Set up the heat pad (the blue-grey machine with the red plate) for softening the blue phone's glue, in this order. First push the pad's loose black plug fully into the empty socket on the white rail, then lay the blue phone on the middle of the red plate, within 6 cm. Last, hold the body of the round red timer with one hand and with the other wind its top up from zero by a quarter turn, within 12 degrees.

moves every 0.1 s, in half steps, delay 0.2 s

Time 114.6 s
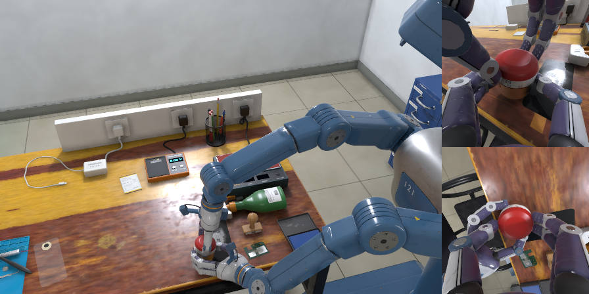C540 R488748439485599494497506600056t500463645i512535646m488536646e574670474 L487756438431527567572517567055t500536645i512464646m488464647e590683403

Rt500497500i500503500m500503500
Rt500495500i500504500m500505500
Rt500492500i500509500m500508500
Rt500494500m500506500
Ri500505500m500503500
Ri500501500
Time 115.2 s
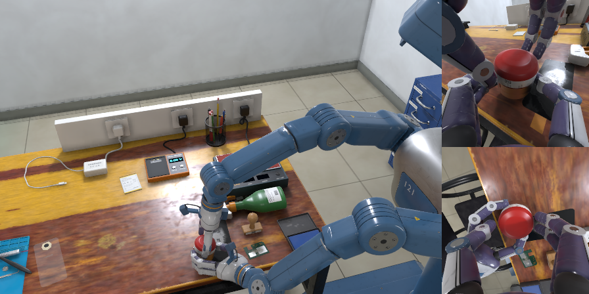C540 R488748439485599493497506600070t500456645i512543646m488543647e574669474 L487756438431527567572517567055t500536645i512464646m488464647e590683403

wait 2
R512492503
R513484505
R519470511499498503500
R523460520498498505500 L506496504
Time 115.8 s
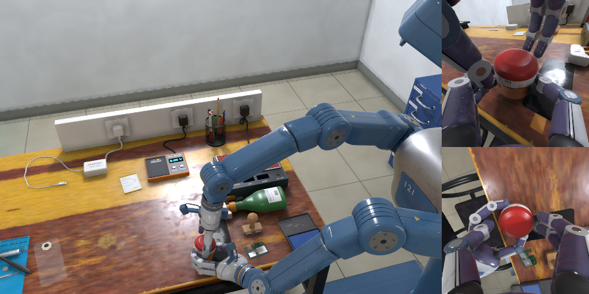C540 R488746439484599493497506600072t500455645i512544646m488544647e574668475 L487756438431528567572517567055t500536645i512464646m488464647e590683403

R527448529495500509500 L502496504501498497500
R530446539494500512500 L495498504504496494500
R530446544493500512500 L483502506506494490500
R529454542494500512500 L473506508507490488500
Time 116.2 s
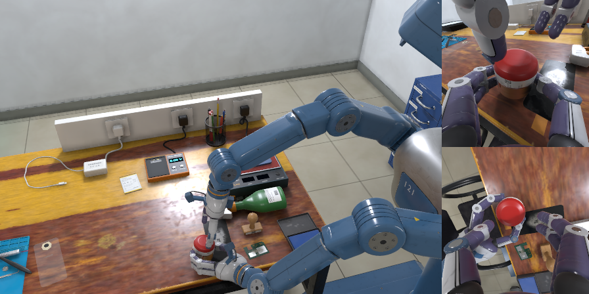C540 R492737445479597491496509600072t500455645i512544646m488544647e581655478 L486757438431528567572514568055t500536645i512464646m488464647e590684403

R523466534495500509500 L469508508508490485500
R517478523498500505500 L473508508508490485500
R511488510 L482510504507492488500
R508494503 L495510504506494493500
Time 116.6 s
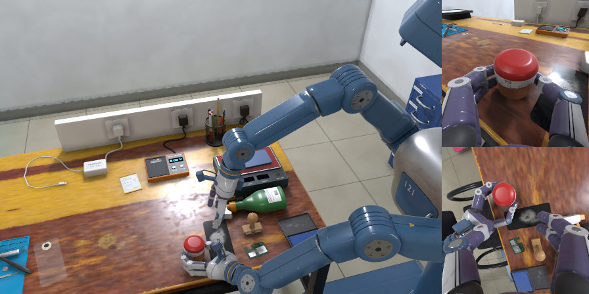C540 R495730452472595487495512599072t500455645i512544646m488544647e589645483 L478759439430532564568503573055t500536645i512464646m488464647e588692403

L508508503
L513504505
L515498504
hold
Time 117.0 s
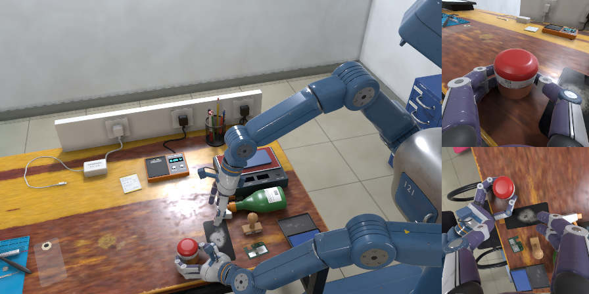C540 R495729452472595487496512599072t500455645i512544646m488544647e589644483 L476762439429533563566499575055t500536645i512464646m488464647e588696403

hold
Lt500486497i500512498m500512498
Lt500499500i500501500m500500501
Lt500502500i500498500m500498500
Lt500504500i500496500m500496500
Lt500510500i500490500m500490500
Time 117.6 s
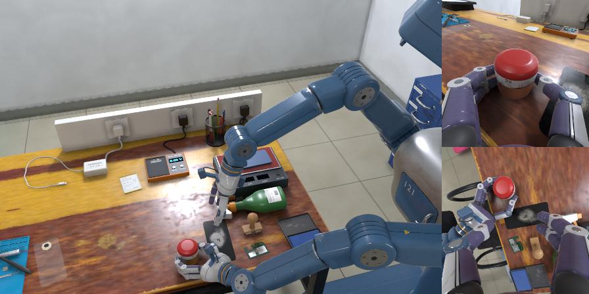C540 R496729452472595487496512599072t500455645i512544646m488544647e589644483 L476762439429533563566500575059t500538646i512463647m488463647e588696403

Lt500513500i500488500m500488500
Lt500509500i500492500m500492500
Lt500503500
hold
